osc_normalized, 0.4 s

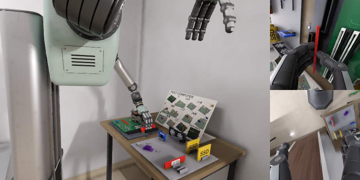R 385 -142 574, 0 0 -100, 0 100 0, 126, tips 0 -75 145, 23 74 147, 0 74 147, -23 74 147. L 418 475 39, 28 -57 -78, -36 69 -63, 2, tips 0 11 145, 23 -8 147, 0 -8 146, -23 -8 147. Base. Camera 91 -561 482, 21 96 -18, 98 -20 5

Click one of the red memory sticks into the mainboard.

[0.000, 0.000, 0.000, 0.000, 0.000, 0.000, -1.00, 0.000, 0.000, 0.000, 0.000, 0.000, 0.000, 0.000, 0.000, 0.000, 0.000, 0.000, 0.000, -0.021, 0.039, 0.157, 0.019, 0.002, 0.001, 1.00, 0.000, -0.040, -0.025, 0.000, 0.025, -0.013, 0.000, 0.026, -0.009, 0.000, 0.025, -0.013, 0.000, 0.000, 0.000]
